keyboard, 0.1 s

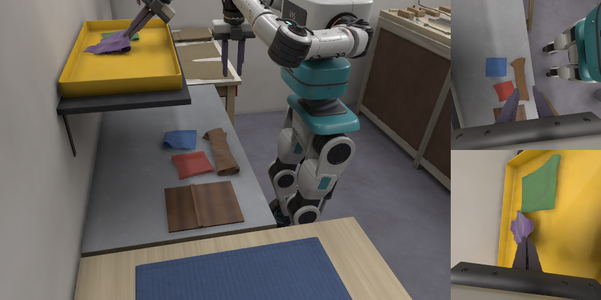R -323 352 1203, -71 69 -15, 67 73 14, 2. L 28 442 1113, -1 100 7, 98 0 20, 36. Base. Camera 756, 1 56 83, 100 -1 0

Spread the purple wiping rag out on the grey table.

R> d3 f4 w1 l1 x2
